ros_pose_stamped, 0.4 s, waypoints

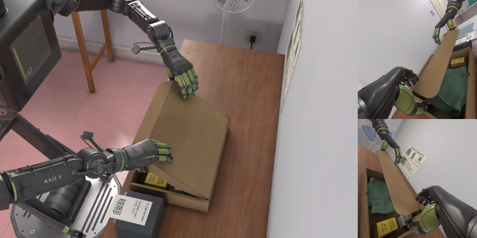R 507 -151 166, 28 30 -91, 64 65 41, 56, tips 15 12 125, 21 83 125, 4 82 125, -13 83 122, -27 85 109. L 511 151 165, 29 -28 -91, -64 65 -41, 56, tips 15 -11 124, 21 -83 126, 4 -82 125, -12 -83 122, -28 -85 109. Base. Camera 734 -757 1041, -17 66 -73, 97 25 0
right_pose: {position: {x: 0.5073, y: -0.1507, z: 0.1658}, orientation: {x: 0.373, y: 0.904, z: 0.196, w: 0.076}}
right_gripper: {position: 0.0558}
right_thumb: {thumb_x: 0.0155, thumb_y: 0.0116, thumb_z: 0.1246}
right_index: {index_x: 0.0211, index_y: 0.0827, index_z: 0.1253}
right_middle: {middle_x: 0.0040, middle_y: 0.0820, middle_z: 0.1255}
right_ring: {ring_x: -0.0126, ring_y: 0.0826, ring_z: 0.1217}
right_little: {little_x: -0.0273, little_y: 0.0848, little_z: 0.1090}
left_pose: {position: {x: 0.5106, y: 0.1514, z: 0.1654}, orientation: {x: -0.371, y: 0.905, z: -0.190, w: 0.085}}
left_gripper: {position: 0.0560}
left_thumb: {thumb_x: 0.0154, thumb_y: -0.0114, thumb_z: 0.1244}
left_index: {index_x: 0.0210, index_y: -0.0830, index_z: 0.1259}
left_middle: {middle_x: 0.0043, middle_y: -0.0818, middle_z: 0.1251}
left_ring: {ring_x: -0.0124, ring_y: -0.0826, ring_z: 0.1219}
left_little: {little_x: -0.0279, little_y: -0.0852, little_z: 0.1093}
base: {forward: 0.0000, left: 0.0000, turn_left: 0.000}

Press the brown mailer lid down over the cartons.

right_pose: {position: {x: 0.4962, y: -0.1519, z: 0.1372}, orientation: {x: 0.369, y: 0.896, z: 0.230, w: 0.089}}
right_gripper: {position: 0.0540}
right_thumb: {thumb_x: 0.0175, thumb_y: 0.0136, thumb_z: 0.1236}
right_middle: {middle_x: 0.0040, middle_y: 0.0820, middle_z: 0.1254}
right_ring: {ring_x: -0.0126, ring_y: 0.0828, ring_z: 0.1217}
right_little: {little_x: -0.0279, little_y: 0.0847, little_z: 0.1088}
left_pose: {position: {x: 0.4998, y: 0.1525, z: 0.1357}, orientation: {x: -0.368, y: 0.897, z: -0.224, w: 0.096}}
left_gripper: {position: 0.0525}
left_thumb: {thumb_x: 0.0173, thumb_y: -0.0139, thumb_z: 0.1245}
left_index: {index_x: 0.0210, index_y: -0.0810, index_z: 0.1251}
left_middle: {middle_x: 0.0043, middle_y: -0.0819, middle_z: 0.1251}
left_ring: {ring_x: -0.0123, ring_y: -0.0828, ring_z: 0.1219}
left_little: {little_x: -0.0278, little_y: -0.0852, little_z: 0.1093}
base: {forward: -0.0002, left: 0.0001, turn_left: 0.000}
